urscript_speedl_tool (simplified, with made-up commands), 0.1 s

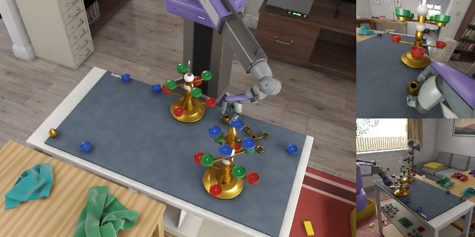R 203 1128 977, -31 86 -40, -79 0 61, 10, tips 15 24 122, 15 66 123, 7 32 73, -8 28 67, -16 30 58. Base. Camera 1163, 0 76 65, 100 0 0

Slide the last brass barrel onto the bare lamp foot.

speedl(in_tool([0.059, -0.010, -0.131, 0.00, 0.00, 0.00]), a=5)
rq_move(255)
set_thumb([0.001, -0.011, 0.008])
set_index([0.000, 0.000, 0.000])
set_middle([0.000, 0.000, 0.000])
set_ring([0.000, 0.000, 0.000])
set_little([0.000, 0.000, 0.000])
set_base([0.000, 0.000, 0.00])
